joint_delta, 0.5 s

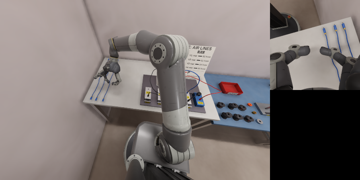R joints -23 38 28 83 -17 94 -60, 381 450 982, -52 13 -85, 24 97 0, 23, tips 0 -25 157, 30 125 157, 0 22 160, -30 125 157. Torso joints 689. Base. Head 13 57. Camera 8 172 1545, 53 12 -84, 22 -98 0

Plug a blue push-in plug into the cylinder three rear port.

R424651531377435519388501t500500500i500500500m500500500r500500500 B500500500
